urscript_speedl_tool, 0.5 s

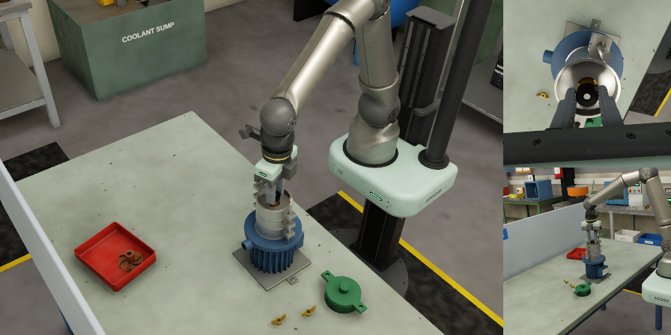R 59 878 896, 0 100 0, 55 0 84, 27. Base. Camera 1117, 0 66 75, 100 -1 0

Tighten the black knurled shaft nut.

speedl(in_tool([0.001, 0.000, 0.001, 0.01, 0.00, 1.98]), a=5)
rq_move(170)
set_base([0.000, 0.000, 0.000])
